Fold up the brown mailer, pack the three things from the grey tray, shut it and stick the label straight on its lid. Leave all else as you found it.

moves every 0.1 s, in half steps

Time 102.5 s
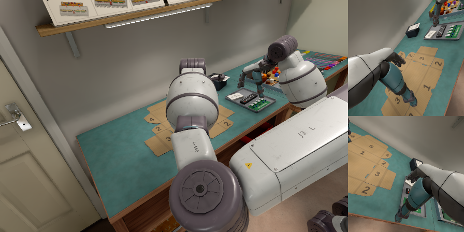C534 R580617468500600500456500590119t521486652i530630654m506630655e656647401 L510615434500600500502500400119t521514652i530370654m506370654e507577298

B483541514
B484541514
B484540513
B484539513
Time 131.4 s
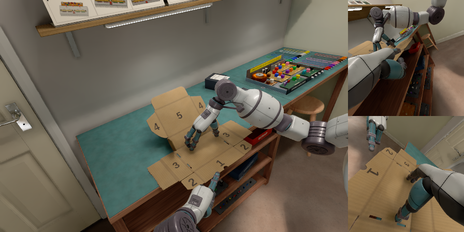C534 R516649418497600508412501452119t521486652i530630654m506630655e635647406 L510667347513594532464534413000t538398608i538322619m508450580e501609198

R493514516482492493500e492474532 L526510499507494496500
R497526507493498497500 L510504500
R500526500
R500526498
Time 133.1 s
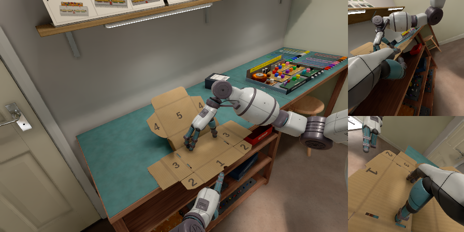C534 R515652420497600499414497449119t521486651i530630654m506630655e635644409 L514668347514593535467538414000t538398608i538322619m508450580e505611196

Rt502504500m499503500
Rt502506502
Rt502506502
hold
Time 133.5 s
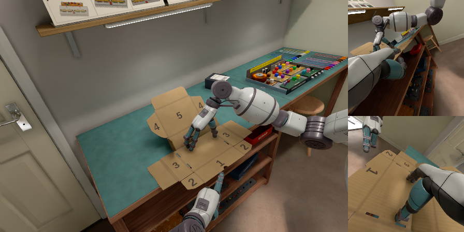C534 R515652420497600499414497449119t522487651i530630654m506630655e635644409 L514668347514593535467538414000t538398608i538322619m508450580e505611196

hold
hold
Rt502504501
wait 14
Rt501504501
hold
hold
hold
hold
hold
hold
hold
hold
hold
Rm499501500 L498506502t499500500i500498498
L500520502t498501501i500499499
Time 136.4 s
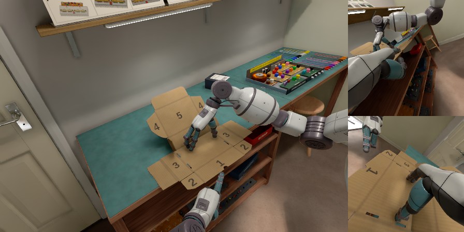C534 R515652420497600499414497449119t522487651i530630654m506631654e635644409 L514669347514593535467538414000t538398608i538321618m508450580e505611196

L505536505i500499499
L504556511t498501501i500499499
Rm499501501 L500564522
L488548541t499501501
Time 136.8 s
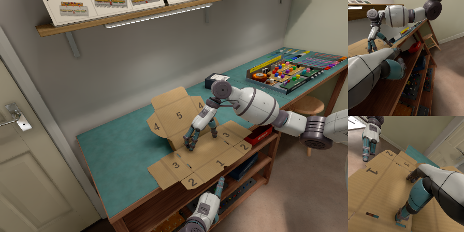C534 R515652420498600500414498449119t521487651i530630654m506631654e635644409 L515680350514593535467538414000t536399609i538320617m508450580e508618199

Rm499501502 L477518556t499501501
L478480543i500499499
L489452518
L493436507498500500500
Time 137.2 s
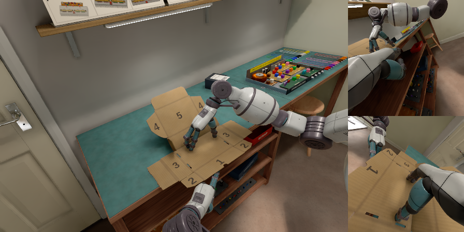C534 R515652420497600499414497449119t522487651i530630654m506630655e635644409 L511675357514593535467537413000t535400609i538322619m508450580e504622206

L486434511496502501500i500499499
L476432523491506504500i500499499
Rm500502501 L466432533481510508500i499499499e433480554
L457438539475510509500i498499499e446508576
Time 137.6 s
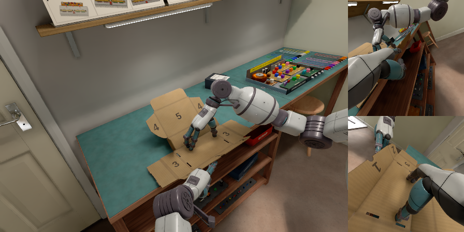C534 R515651420498600500414498449119t521487651i530630654m505630655e634644409 L506661361510596525460526412000t535400609i541325623m508450580e494616212

Rt502504501 L454446544473508509500i498499499e464538595
L453460548472508512500i498499499e475558611
L451468551472510514500i498499499e478558625
L451480553474512513500i498499499e472536624
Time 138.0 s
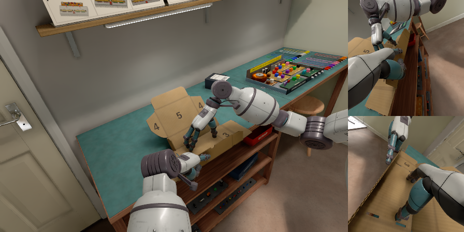C534 R515652420497600500414497449119t522488652i530630654m505631655e635644409 L497653369502600505450505413000t535400609i544328626m508450580e487625234

Rt502503500m501501501 L453488552476516511500i498499499
L462498544480514510500i498499499
L472502532484510509500i498499499
Rt502504501 L485494505489508506500i498499499
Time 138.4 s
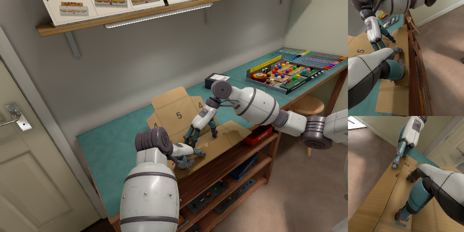C534 R515652420497600500414498449119t522489651i530630654m506631655e635644409 L491651375495600494441492420000t535400609i547327624m508450580e480625253

L493482477495508503500i498499499
L495484446498510502500i498499499
L489492425498516500500i498499499
Rt501504501m500500501 L473510418496520501500i498499499
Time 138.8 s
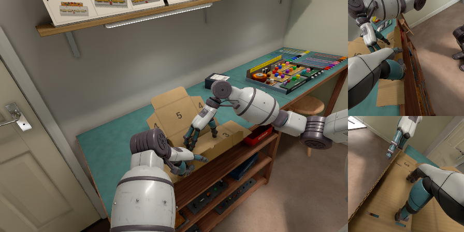C534 R515652420497600500414498450119t522488651i530630654m506631655e635644409 L489648364492599492433489427000t535400609i544326623m508450580e478619246

Rm500499500 L454522424496520501500i498499499
L432526434496520499500i498499499
L417520443496520499500i498499499e493466465
L424514456496518501500i498499499e494474479
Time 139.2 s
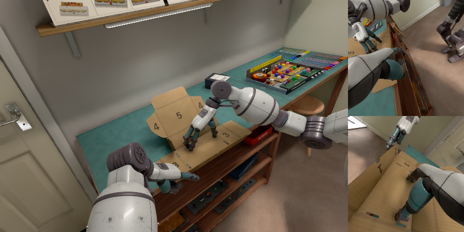C534 R515652420498600500414498449119t522488651i530630654m506631654e635644409 L475652350490599492423487438000t535400609i542325622m508450580e476611234

L441510469498514500500i498499499
L466506482498508500500i498499499
Li498499499
Rm501499502 Li498499499
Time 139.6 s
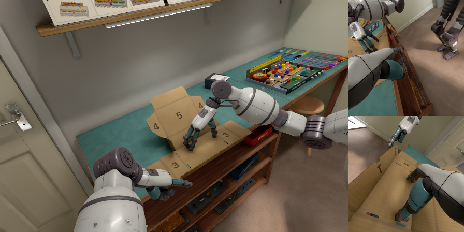C534 R515652420498600500414498450119t522488651i530630654m506631654e635644409 L469652346489599492420487442000t535400609i539324621m508450580e476608232

Rt501505501 Li498499499
hold
Li499499499
Li500499499
hold
Li500499499
Rm501498502
Li500499499
hold
Rt500504501 Li500499499
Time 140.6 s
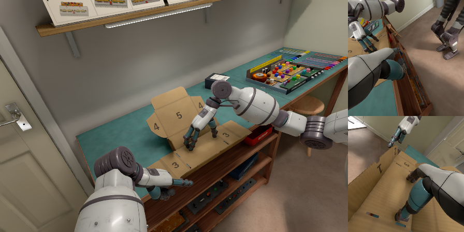C534 R515652420497600500414497450119t522488651i530630654m506631655e635644409 L469652346489599492420486442000t535400609i538321617m508450580e476608232

Rm500498501
Li500499499
Rt500505501
Li500499499
hold
hold
Li500499499
Rm501497501
Li500499499
Rm501497502
hold
Li500499499
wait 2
Li500499499
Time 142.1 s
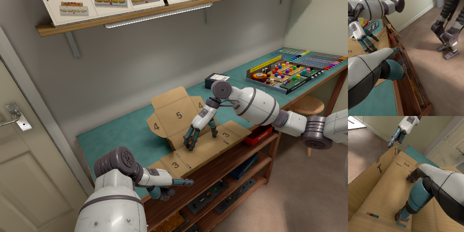C534 R515652420497600500414497450119t522488651i530630654m506631655e635644409 L469652346489599492420486442000t535400609i538318614m508450580e476608232

Li500499499
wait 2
Li500499499
Li500499499
hold
Rm500497501
L494504509498502500500i500499499
L486508529498506502500i500499499
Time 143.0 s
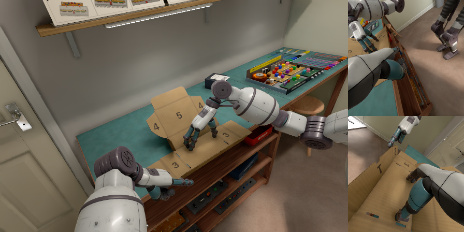C534 R515652420497600500414498450119t521488651i530630654m505630654e635644409 L469652347489599492420486442000t535400609i538318614m508450580e475608233

Rm501497501 L475508550497510505500
L464504562497510505500
L461496569498508502500
L468492572
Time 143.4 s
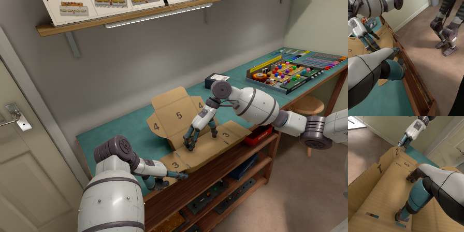C534 R515652420498600500414498450119t522488651i530630654m506630654e635644409 L464653357486599491417483447000t535400609i538318614m508450580e473613248

L484488573i499499499
L504490573i498499499
L527492564
L547494550
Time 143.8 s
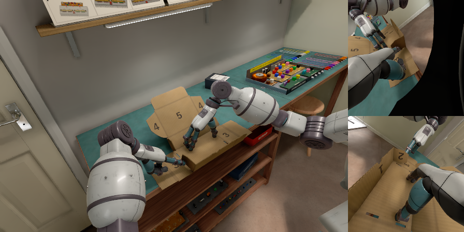C534 R515652420498600500414498450119t522488651i530630654m506630654e635644409 L463650373486599491416483449000t535400609i538318614m508450580e472617264

L561496531500500502500
L568502513
Rm501497502 L563510498i500499499
L549516488i502499499
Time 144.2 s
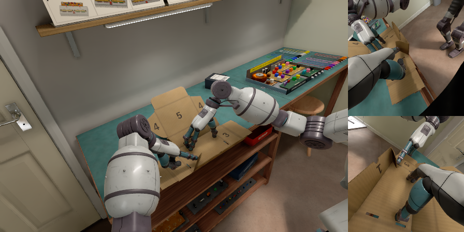C534 R515652420498600500414498450119t522488651i530630654m506631654e635644409 L477650377485598491416482449000t535400609i537318614m508450580e474620266

Rm501496502 L522512489
L488498502
L456486507i502499499
L430482498
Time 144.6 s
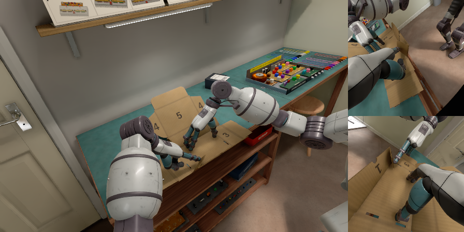C534 R515652420497600500414498450119t522488651i530630654m506631654e635644409 L476650376485598491416483448000t535400609i538318614m508450580e474620265

L422490479i501499499
L428504455i499500501
L441514438502494498500
L453514428509482492500i499500500
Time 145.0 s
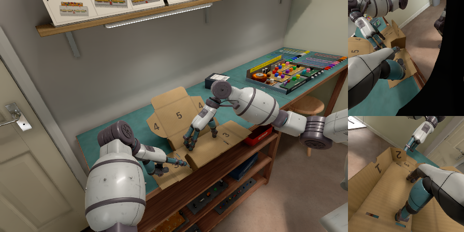C534 R515652420497600500414498450119t522488651i530630654m506630654e635644409 L462649367486599491417484447000t535400609i538319614m508450580e472615257

L466514423514474487500i499502503
L477518425514472487500i500502503e517466380
L482522430514472489500i500501501
L487524435514476489500
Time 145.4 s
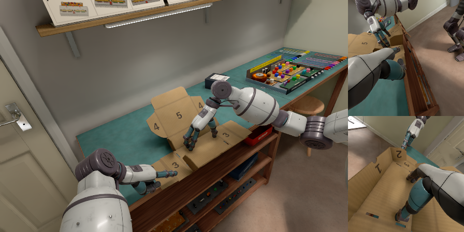C534 R515652420497600500414498450119t522488651i530630654m506630654e635644409 L457652352495600500428497431000t535400609i538320617m508450580e475609234

L492526440512478489500i500499499
L495528444512478489500i500501502e553522428
L497538445514474487500e575552436
Rm500496502 L505554446513470485500i500499499e585560438
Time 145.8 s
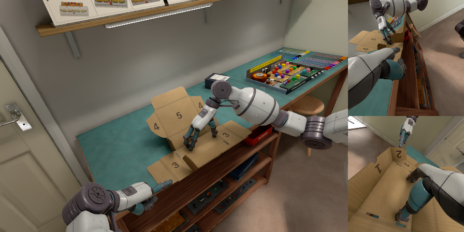C534 R515652420497600500414498450119t522488651i530630654m506630654e635644409 L456657341502600508439508421000t535400609i538320616m508450580e486612217

L514568458514470487500i500499499e589558445
L523578473514470487500e590560460
L522570487514476489500i500499499e578552472
L517556494511482492500e558540484
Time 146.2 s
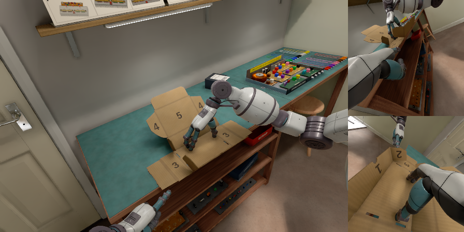C534 R515652420497600499414497450119t522488651i530630654m505630655e635644409 L461672333509597522461524411000t535400609i538319616m508450580e504624208

L510532498e531522492
L502512500500496500500i500499499
hold
Rm501497501
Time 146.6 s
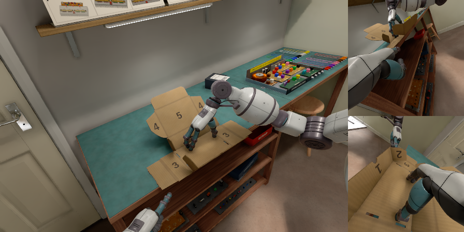C534 R515652420497600499414497450119t522488651i530630654m505630655e635644409 L462676333509597524465526410000t535400609i538319615m508450580e508626207

hold
L498502502
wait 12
L492502520500502500500
L487498537498502500500
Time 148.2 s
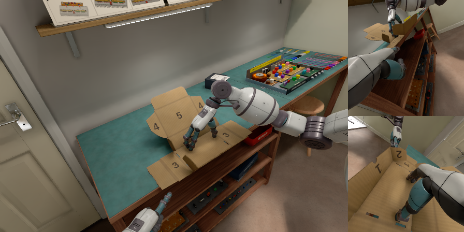C534 R515652420498600500414498450119t522488651i530630654m506630654e635644409 L462676333509597524465526410000t535400609i538318614m508450580e507627208

Rt501504501 L482478544496504501500
Rm502496502 L484456540496504501500
L488434533496504501500
L495424527496504501500
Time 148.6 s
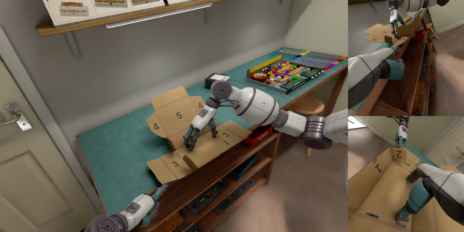C534 R515652420497600500414498450119t522488651i530630654m506630654e635644409 L459667342509597521462523410000t535400609i539319615m508450580e499624214

Rm501497502 L502424530496506503500i499499499
L509430537498508500500i499499499
L517436544500512500500
L526444546500514498500i499499499
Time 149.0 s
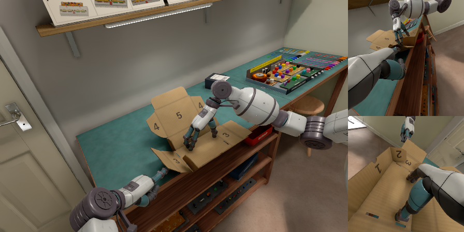C534 R515652420497600500414497450119t522488651i530630654m506630655e635644409 L461652349509598519456521412000t535400609i538319616m508450580e490618219

L537458550500516498500
L543470553500516500500i500499499
Rm500497501 L546482556498518500500i501499499
L548492556495518503500i502499499
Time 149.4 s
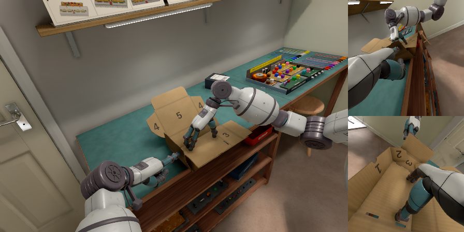C534 R515652420497600500414497450119t522488651i530630654m506630655e635644409 L470644360511598516446520418000t535400609i537319615m508450580e483618229

L549502553489516506500
L550510547487512509500i502499499
L542512536488506511500
L531510524488502511500
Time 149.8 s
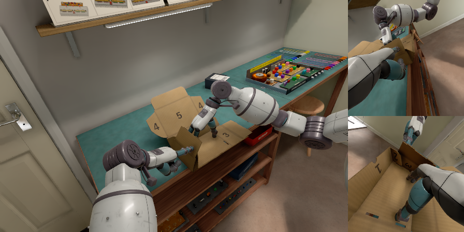C534 R515652420498600500414498450119t522488651i530630654m506630654e635644409 L480645369506600508438510422000t535400609i538317613m508450580e479619241

L517506513i501499499
L507506505
hold
L496504501i502501502
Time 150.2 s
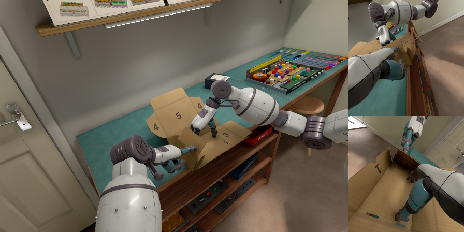C534 R515652420497600500414498450119t522488651i530630654m506630654e635644409 L482646370505600505438507422000t535400609i537317612m508450580e478619243

L484504491504498497500i502502503
Rm501497502 L469506478511496492500
L445510460513496491500i501500500
L425512450509496494500i500499499
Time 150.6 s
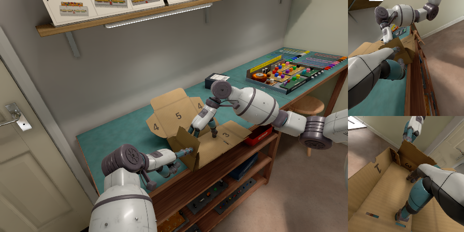C534 R515652420497600500414498450119t522488651i530630654m506630655e635644409 L477646366509599512441515421000t535400609i539318614m508450580e481619236

L414520446505498497500i499499499
L415528444i498499499
L429524429i499500500
L444512415
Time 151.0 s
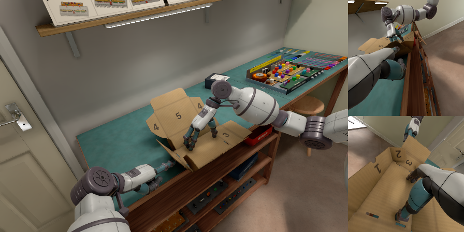C534 R515652420497600499414497450119t522488651i530630654m506630655e635644409 L460650353511598515442518421000t535400609i538317613m508450580e482615227

L464504422i500501501
Rm500497501 L476500440i500501501
L487500468i500501502
Rt501504501 Li500502503
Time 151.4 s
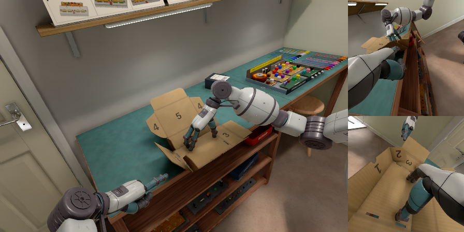C534 R515652420497600500414498450119t522488651i530630654m506630655e635644409 L455650340510598515441518421000t535400609i538319614m508450580e485611218

hold
Li500501501
Rt501504501 Li500499499
Li500499499
Li500500501
